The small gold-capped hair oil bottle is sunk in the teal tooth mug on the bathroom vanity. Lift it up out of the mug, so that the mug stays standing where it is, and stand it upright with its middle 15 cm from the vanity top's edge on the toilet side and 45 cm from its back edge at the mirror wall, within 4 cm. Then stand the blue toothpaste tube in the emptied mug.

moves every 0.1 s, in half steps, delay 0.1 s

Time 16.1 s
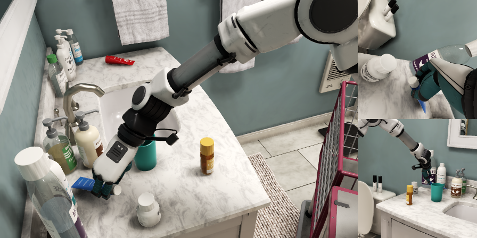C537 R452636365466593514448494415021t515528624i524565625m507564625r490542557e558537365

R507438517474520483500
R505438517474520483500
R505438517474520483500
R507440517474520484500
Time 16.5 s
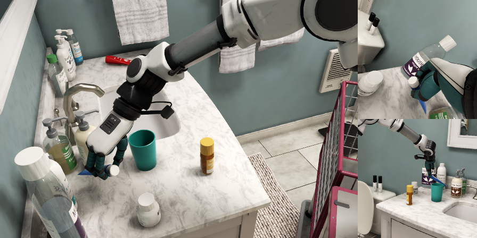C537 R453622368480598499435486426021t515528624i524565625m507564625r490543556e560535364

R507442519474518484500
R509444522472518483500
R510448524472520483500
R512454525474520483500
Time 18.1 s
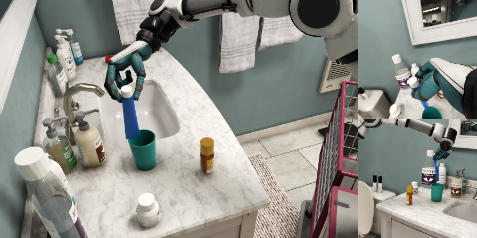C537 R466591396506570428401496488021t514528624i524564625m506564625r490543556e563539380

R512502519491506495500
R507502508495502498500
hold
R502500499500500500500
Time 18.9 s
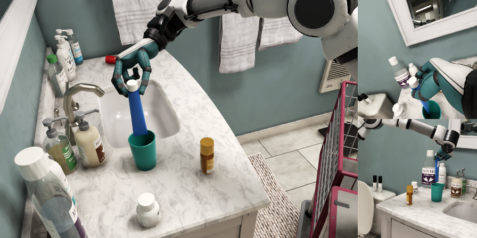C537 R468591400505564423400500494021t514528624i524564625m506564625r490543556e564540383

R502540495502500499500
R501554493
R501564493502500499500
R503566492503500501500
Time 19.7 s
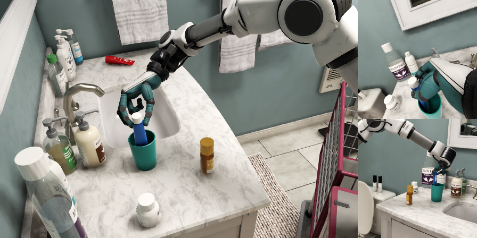C537 R468614397505565424400501494022t514527624i523564625m506564625r490543556e560544384

R503522497i500497499
R502516499
hold
hold
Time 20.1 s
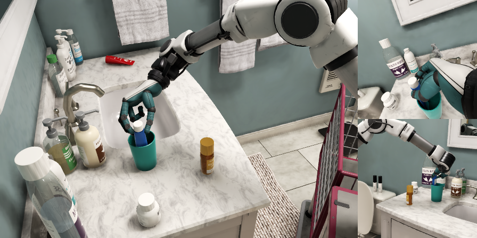C537 R468619397505565425400501494022t514527624i524564625m506564625r490543556e559545385

Rt501511498i499496499m500494498
Rt501512497i499495499m500493498
R502500499t501510498i499496499m500495498
Rt500503499i500499499m500498499
Rt500499500i500501500m500501500
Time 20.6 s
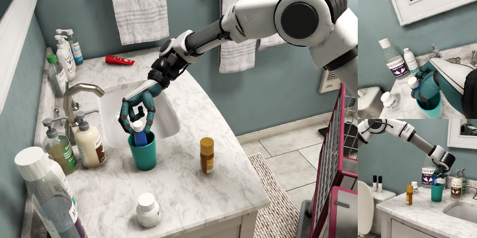C537 R468619397505566425400501494022t514527624i523564625m506564625r490543556e559546385

Rt500496500i500503500m500503500
Rt500495500i500505500m500505500
Rt500489500i500512500m500513500r500498504
Rt501492500i500510500m500511500r500499505
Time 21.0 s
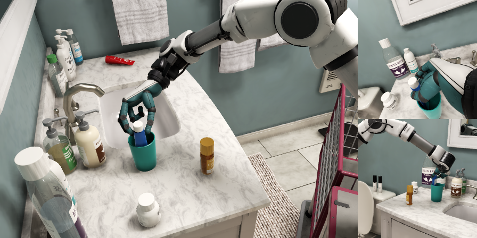C537 R468619396505566425400501494028t514524624i523567625m506567625r490543556e559546385

Rm500507500r500499505
Rr500499506
Rr500499505
R503500501r500499504
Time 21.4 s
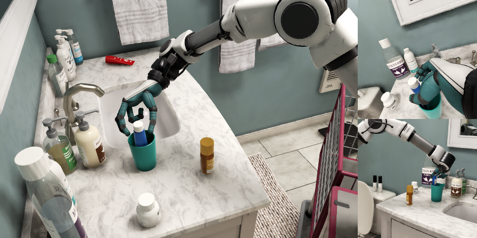C537 R468619396505566425400501494046t515516624i523577625m506578625r490541562e559546385

R502494506r500500502
R503484512
R502466521
R502450527
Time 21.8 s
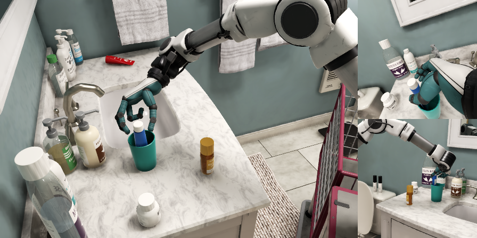C537 R468617398505566425400501494046t515516624i523577625m506578625r490540566e559546385

R500432532
R499422530
R502424527
R502438521
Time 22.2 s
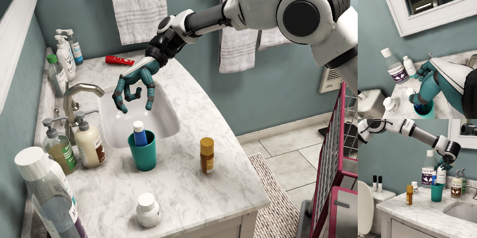C537 R468603404505566425400501494046t515516624i523577625m506578625r490540566e561545386

R502458514
R503476507
R503488503
R503496501
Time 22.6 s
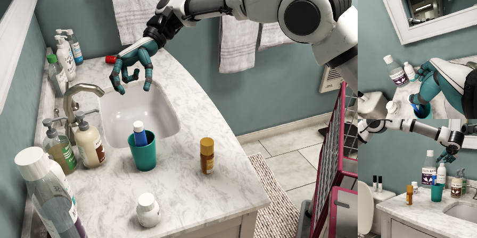C537 R468593408505566425400501494046t515516624i523577625m506578625r490540566e562545387

hold
hold
hold
hold
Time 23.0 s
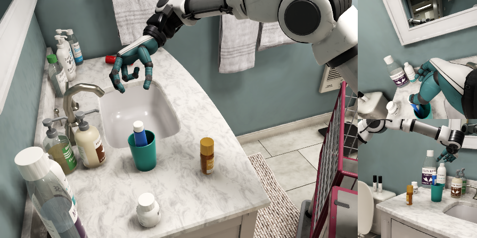C537 R468592408505566425400501494046t515516624i523577625m506578625r490540566e562545387

hold
hold
hold
hold
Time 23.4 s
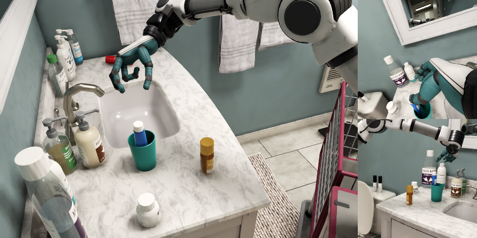C537 R468592408505566425400501494046t515516624i523577625m506578625r490540566e562545387

done
